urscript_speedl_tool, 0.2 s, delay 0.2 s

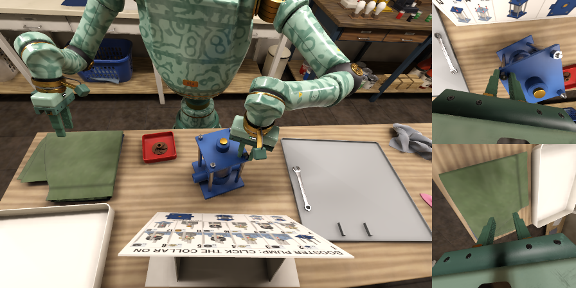R -413 489 387, -7 94 -33, 11 -33 -94, 38. L 123 471 312, 0 100 1, -96 0 29, 21. Base. Camera 660, 6 81 59, 100 -8 0

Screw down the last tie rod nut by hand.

speedl(in_tool([0.000, 0.000, 0.000, 0.00, 0.00, 0.00]), a=5) # right
rq_move(167) # right
speedl(in_tool([0.001, 0.000, 0.002, -0.03, -0.01, -2.02]), a=5) # left
rq_move(206) # left
set_base([0.000, 0.000, 0.00])
